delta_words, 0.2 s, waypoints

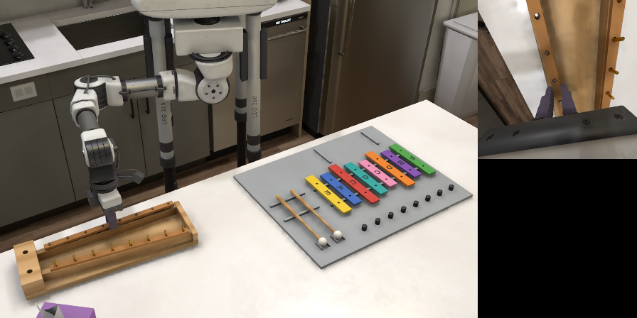R -336 978 1068, 0 100 0, 48 0 -88, 15. Base. Camera 1041, 0 59 81, 100 0 0

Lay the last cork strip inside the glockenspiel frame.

R down 5 tipleft 1 close 6 B500500500
